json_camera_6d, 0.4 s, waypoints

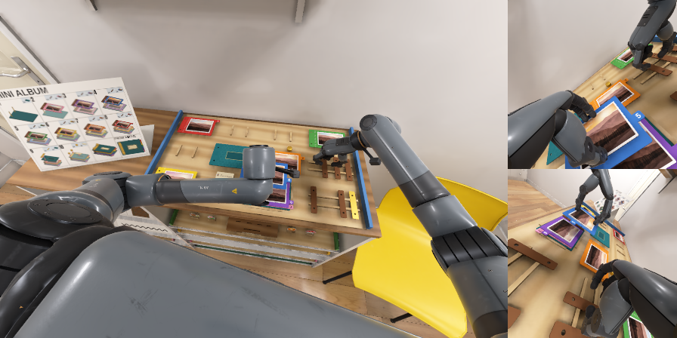R 279 -18 733, 0 56 83, -95 -26 18, 16, tips 17 24 108, 26 69 109, 6 43 74, -13 40 67. L 41 5 648, 0 55 83, -13 83 -55, 58, tips 16 -10 124, 27 -83 125, 6 -86 125, -15 -79 121. Base. Head 19 56. Camera 645, 0 -56 -83
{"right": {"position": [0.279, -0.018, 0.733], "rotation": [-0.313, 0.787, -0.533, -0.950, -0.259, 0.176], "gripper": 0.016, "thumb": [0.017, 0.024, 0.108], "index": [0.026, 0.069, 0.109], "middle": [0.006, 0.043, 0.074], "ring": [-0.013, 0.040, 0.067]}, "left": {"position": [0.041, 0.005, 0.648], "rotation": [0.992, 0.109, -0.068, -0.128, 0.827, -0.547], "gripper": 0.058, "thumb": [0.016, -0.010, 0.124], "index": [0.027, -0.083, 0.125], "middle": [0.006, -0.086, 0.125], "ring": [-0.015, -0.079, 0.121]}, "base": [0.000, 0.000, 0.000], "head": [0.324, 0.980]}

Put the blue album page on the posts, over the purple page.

{"right": {"position": [0.279, -0.016, 0.736], "rotation": [-0.313, 0.788, -0.529, -0.950, -0.258, 0.177], "gripper": 0.016, "thumb": [0.017, 0.024, 0.108], "index": [0.026, 0.069, 0.109], "middle": [0.006, 0.043, 0.075], "ring": [-0.013, 0.040, 0.067]}, "left": {"position": [0.055, 0.043, 0.638], "rotation": [0.992, 0.110, -0.066, -0.128, 0.824, -0.552], "gripper": 0.043, "thumb": [0.018, -0.023, 0.123], "index": [0.027, -0.076, 0.125], "middle": [0.006, -0.082, 0.124], "ring": [-0.016, -0.079, 0.121]}, "base": [0.000, 0.000, 0.000], "head": [0.327, 0.979]}
